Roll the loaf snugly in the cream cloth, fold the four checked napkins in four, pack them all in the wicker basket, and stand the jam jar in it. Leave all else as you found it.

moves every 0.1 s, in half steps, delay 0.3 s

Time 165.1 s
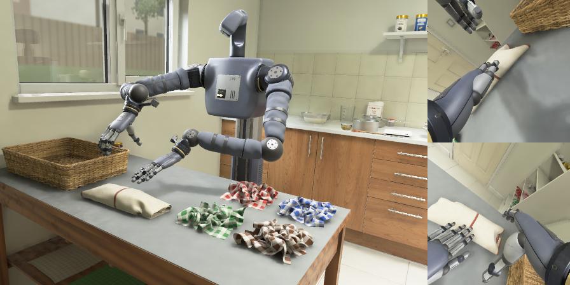C512 R423575534505600507443508418096t515471614i521622614m504623615r487623611l471619590e406528627 L454608539486599490581517557030t556397574i527357597m505346602r483358601l460378585e561571544

R502518480496500504500 L564472497504504496500
R504518478496500502500 L564470497502504494500
R504518478496500502500 L564470497502504494500
R504516478496500502500 L564470495504504496500
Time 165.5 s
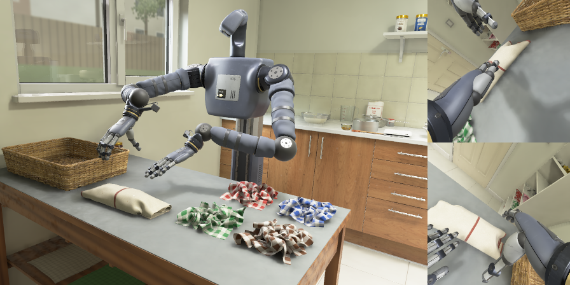C512 R423578529503600504444505417096t515471614i521622614m504623615r487623611l471619590e407530624 L467602539488599492583514554030t556397574i527357597m505346602r483358601l460378585e573568540

R504518480496500502500 L566474493504504496500
R504520484 L566476489502504496500
R508522486 L568480485502502496500
R510522486 L568480481502500496500e568454489
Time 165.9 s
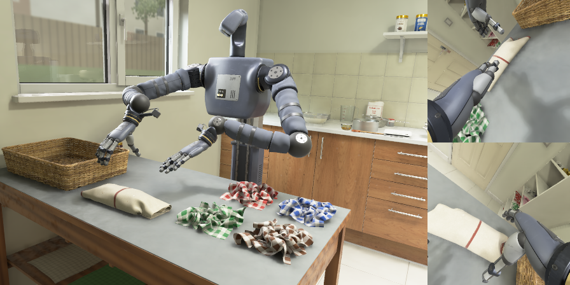C512 R423582525501600501444502417096t515471614i521622614m504623615r487623611l471619590e410532621 L479596538491599494585511552030t556397574i527357597m505346602r483358601l460378585e585563536

R510522486 L570480480504500496500
R510522486 L570480478
R510524488 L570482480502500496500
R510522488 L570482480502500496500r500501500
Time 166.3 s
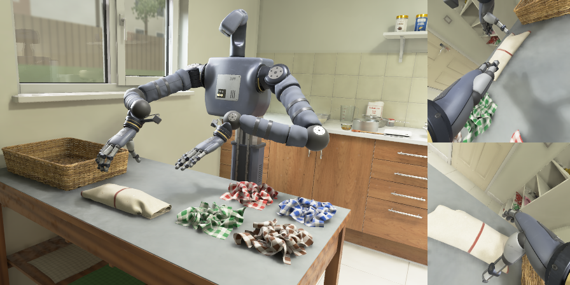C512 R425587521500600500444501417096t515471614i521622614m504623615r487623611l471619590e412534618 L496591535494600496586508550030t556397574i527357597m505346602r483358601l460378585e599555534

R510522488e512506486 L570482480502500496500r499497496
R510522488e512504486 L570480478502500496500
R510522486e514506486 L570480478502500496500
R508524488 L566482481502500496500
